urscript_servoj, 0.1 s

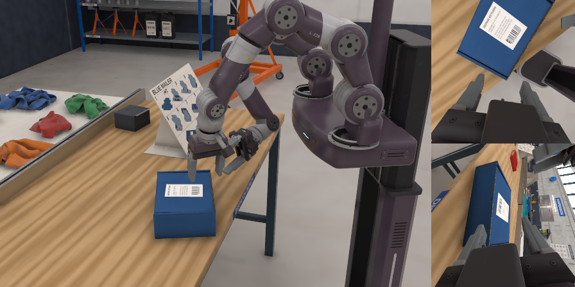R joints 10 47 60 105 -47 -94 -114, 365 -80 134, 73 60 -31, 24 20 95, 70. L joints -3 19 35 95 26 28 -92, 445 122 201, 7 -21 -98, -95 -30 0, 70. Torso joints 798. Base. Camera 536 1307 821, -9 -91 -41, -99 10 -1
servoj([0.1797, 0.8142, 1.0516, 1.8383, -0.8152, -1.6393, -1.9957]) # right
rq_move(66) # right
servoj([-0.0533, 0.3378, 0.6098, 1.6625, 0.4548, 0.4929, -1.6085]) # left
rq_move(65) # left
set_torso([0.798])
set_base([0.000, 0.000, 0.0000])

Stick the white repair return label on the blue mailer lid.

halt
